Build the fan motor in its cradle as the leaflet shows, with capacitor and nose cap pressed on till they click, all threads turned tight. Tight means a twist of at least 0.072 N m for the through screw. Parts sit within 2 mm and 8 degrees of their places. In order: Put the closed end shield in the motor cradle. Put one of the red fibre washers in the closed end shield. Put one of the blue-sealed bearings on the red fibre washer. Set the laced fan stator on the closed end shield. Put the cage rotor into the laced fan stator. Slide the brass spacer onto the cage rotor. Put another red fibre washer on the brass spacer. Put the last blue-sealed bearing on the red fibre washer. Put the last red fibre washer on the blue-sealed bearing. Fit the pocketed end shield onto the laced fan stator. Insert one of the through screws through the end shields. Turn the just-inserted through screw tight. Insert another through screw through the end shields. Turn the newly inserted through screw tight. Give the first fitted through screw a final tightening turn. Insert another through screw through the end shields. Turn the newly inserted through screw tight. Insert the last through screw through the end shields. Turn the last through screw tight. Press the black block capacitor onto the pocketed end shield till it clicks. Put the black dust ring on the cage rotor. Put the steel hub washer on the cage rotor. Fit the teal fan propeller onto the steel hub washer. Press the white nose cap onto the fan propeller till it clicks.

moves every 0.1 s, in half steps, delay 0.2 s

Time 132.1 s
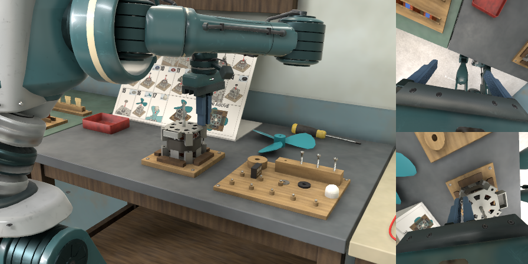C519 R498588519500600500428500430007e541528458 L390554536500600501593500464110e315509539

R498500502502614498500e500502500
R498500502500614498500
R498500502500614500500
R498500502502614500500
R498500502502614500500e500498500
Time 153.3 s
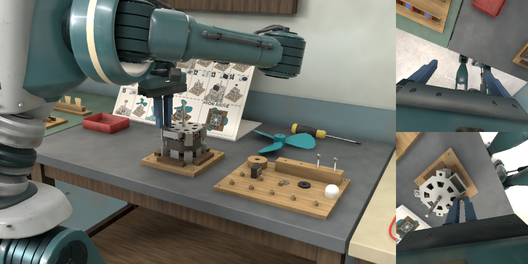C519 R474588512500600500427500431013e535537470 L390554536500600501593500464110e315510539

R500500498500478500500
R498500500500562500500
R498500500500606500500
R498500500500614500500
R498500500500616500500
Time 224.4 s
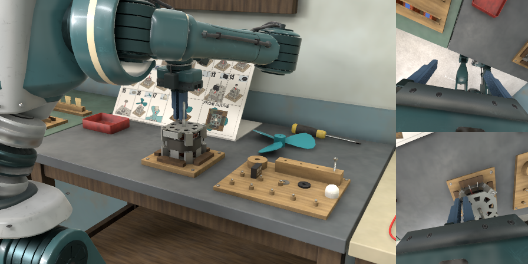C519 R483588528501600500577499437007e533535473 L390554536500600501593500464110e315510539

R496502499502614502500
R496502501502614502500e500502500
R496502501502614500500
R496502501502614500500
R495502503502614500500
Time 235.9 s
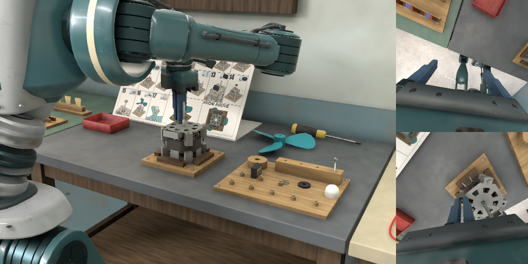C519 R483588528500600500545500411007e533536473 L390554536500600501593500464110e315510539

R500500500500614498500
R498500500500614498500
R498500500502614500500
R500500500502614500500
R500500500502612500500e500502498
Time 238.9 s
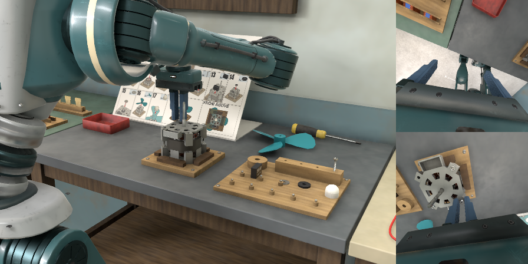C519 R483588528501600500409501542013e532543472 L390554536500600501593500464110e315510539

R500500500500386500500
R500500500500386500500
R500500500498386500500
R500500500498386500500
R500500500498386502500
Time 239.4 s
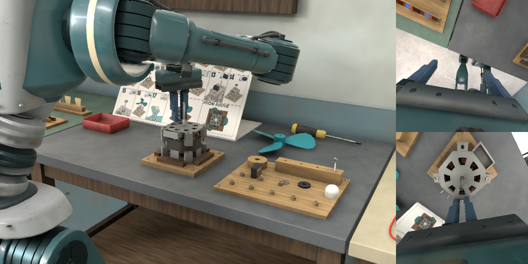C519 R483588528501600500418501443013e532540472 L390554536500600501593500464110e315510539

R500500500498386502500
R502500500500386500500
R500500500500386500500
R500500500498386500500
R500500500498386500500
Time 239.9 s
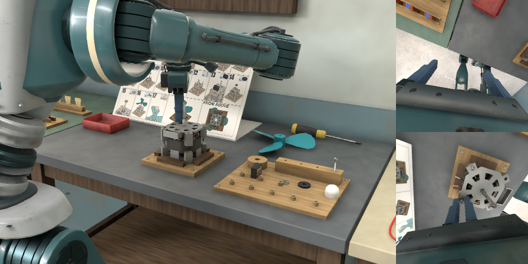C519 R483588528501600500508500400013e533538473 L390554536500600501593500464110e315510539

R500500500498386500500
R500500500498386500500
R500500500498388502500e502484502
R500500500498386502500
R500500500500386500500
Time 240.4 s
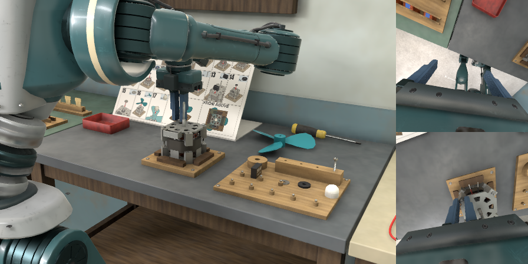C519 R483588528501600500590499456013e533536473 L390554536500600501593500464110e315510539

R500500500500400500487
R500500500500478500500
R500500500500564500500
R500500500500606500500
R500500500500612500500
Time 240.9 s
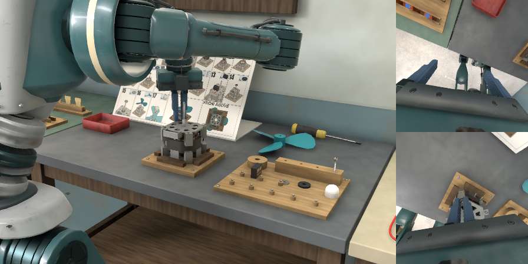C519 R483588528500600500599500514008e534533473 L390554536500600501593500464110e315510539

R500500500502614500500
R500500500502614498500
R500500500502614498500
R500500500502614500500
R500500500502614500500e500504498
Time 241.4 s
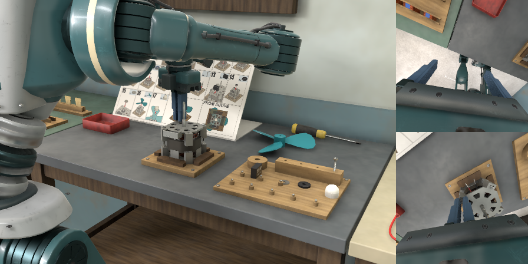C519 R483588528501600500563500422007e533536473 L390554536500600501593500464110e315510539

R500500500502614500500
R500500500502614500500
R500500500502614500500
R500500500502614500500
R500500500500614500500
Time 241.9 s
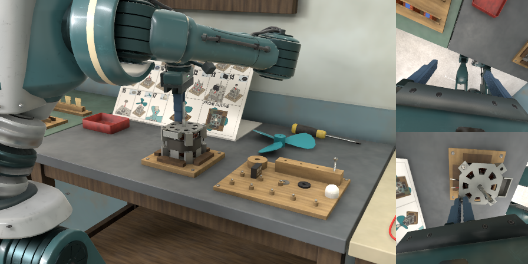C519 R483588528500600500464500407007e533538472 L390554536500600501593500464110e315510539

R500500500500614500500
R500500500502612498500
R500500500502612498500e498504502
R498500500502614500500
R498500500502614500500
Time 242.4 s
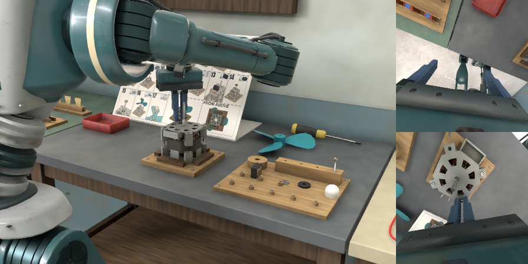C519 R483588528501600500402501483007e532541472 L390554536500600501593500464110e315510539

R498500500500614500500
R498500500500614500500
R498500500502614500500
R498500500502612500500
R498500500502614500500
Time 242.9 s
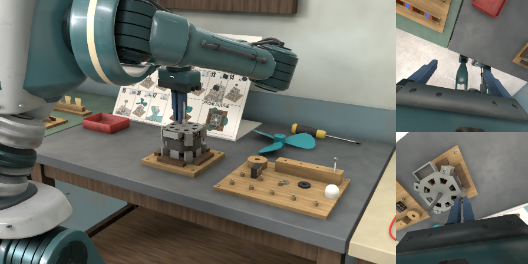C519 R483588528501600500435501576007e532543472 L390554536500600501593500464110e315510539

R498500500502614500500
R500500500502608500500
R500500500500568500500e500500500
R500500500500472500500e502496500
hold
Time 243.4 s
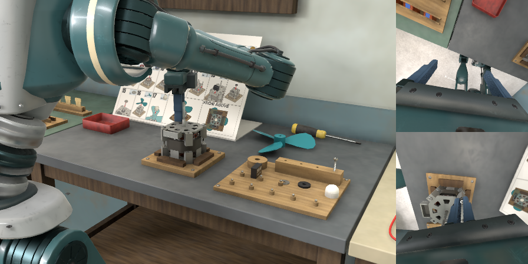C519 R483588528501600501527499596007e530547472 L390554536500600501593500464110e315510539

hold
hold
hold
R500500500500464500510
R500500500498426500506
R500500500498410500500
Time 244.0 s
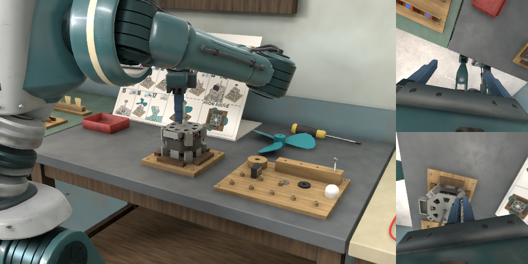C519 R483588528501600501509499600007e531547472 L390554536500600501593500464110e315510539

R500498500498410500500
R502498500500412500500
R500500500500418500500
R500500500500448500500
R500500500500480500500
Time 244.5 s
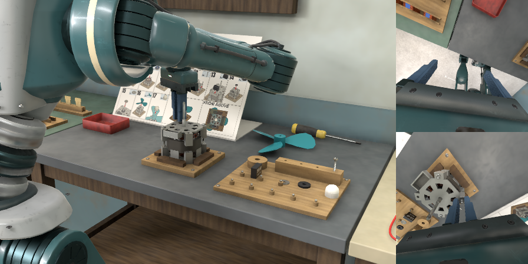C519 R483588528501600500439500579013e531544472 L390554536500600501593500464110e315510539

hold
R500500500500500500487
hold
hold
hold
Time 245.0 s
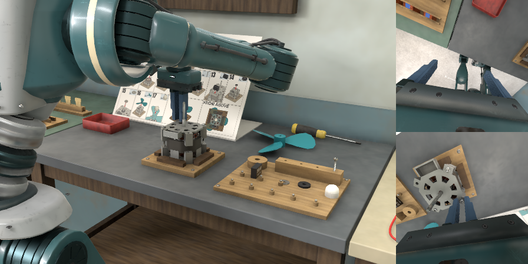C519 R483588528501600501422500562013e532544472 L390554536500600501593500464110e315510539

R500500500500508500500
R500500500500546500500
R500500500500588500500
R500500500502610500500
R500500500502608500500
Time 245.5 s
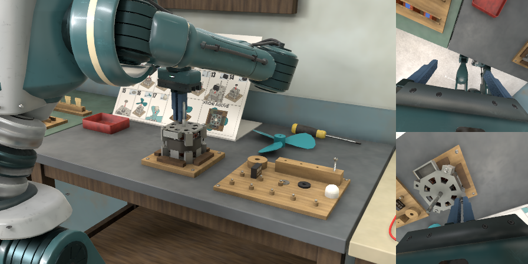C519 R483588528501600500431500572007e532544472 L390554536500600501593500464110e315510539

R500500500502568500500
R500500500500526500500
hold
hold
R500500500500520500500
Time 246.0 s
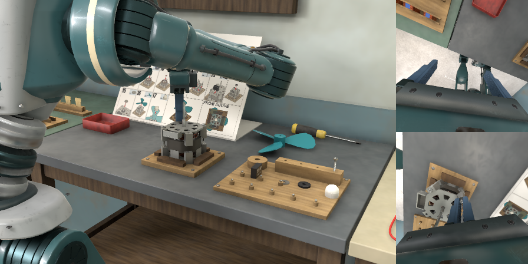C519 R483588528501600501493499600007e531547472 L390554536500600501593500464110e315510539

R500500500500538500500
R500500500500530500500
hold
hold
R500500500500520500500
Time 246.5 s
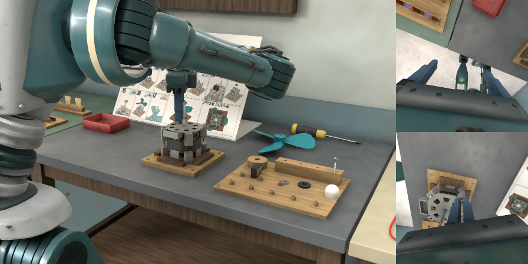C519 R483588528501600500511500599007e530548472 L390554536500600501593500464110e315510539

R500500500500538500500
R500500500500530500500
hold
hold
R500500500500500500510
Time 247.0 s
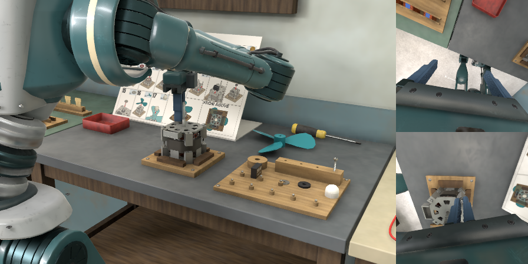C519 R483588528501600500529500596007e530548472 L390554536500600501593500464110e315510539

R500500500500500500509
hold
hold
R500498500
R500486500
R506472499502498500506
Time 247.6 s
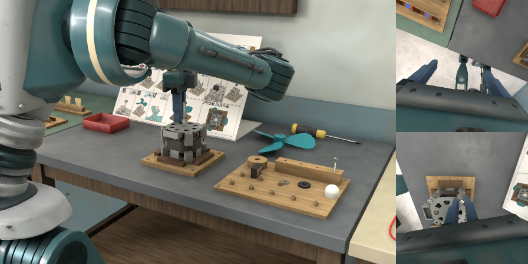C519 R483588528501600500530500596016e530548472 L390554536500600501593500464110e315510539

R534462503500484500500e517468489
R567460503498468500500e530444475
R596468501498454500500e535446456
R613478497500444500500
R623488488500436500500
